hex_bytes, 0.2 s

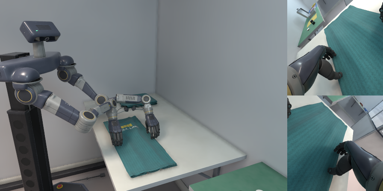R -153 696 1130, 0 100 0, 39 0 -92, 64, tips 15 7 124, 21 86 126, 4 86 125, -12 87 122, -28 89 109. L 53 697 1217, 0 100 0, -39 0 92, 64, tips 15 -7 124, 21 -87 125, 4 -87 125, -13 -87 122, -28 -89 109. Base. Camera 1524, 0 32 95, 100 -1 0

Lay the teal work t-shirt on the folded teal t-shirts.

7FE8008208008008005448008008008008008008008008008008008008008008007FF7FD81D80080080054A800800800800800800800800800800800800800800800800800800
